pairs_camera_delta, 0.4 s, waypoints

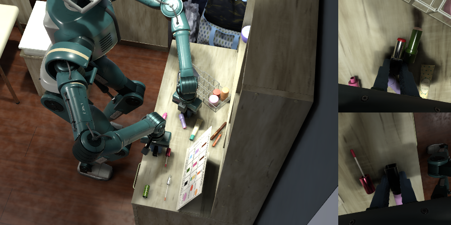R -50 144 1908, 0 52 86, -98 -19 11, 19. L 70 3 1990, 0 50 86, 83 48 -27, 18. Base. Camera 1722, 1 -52 -86

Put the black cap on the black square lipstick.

R: position x=+3 y=-24 z=-27 rotation rx=-0.1 ry=-4.1 rz=-8.7 grip=-19 | L: position x=-2 y=-22 z=-27 rotation rx=-1.7 ry=+0.7 rz=+4.8 grip=-18 | base forward=+0 left=+0 turn_left=+0.0
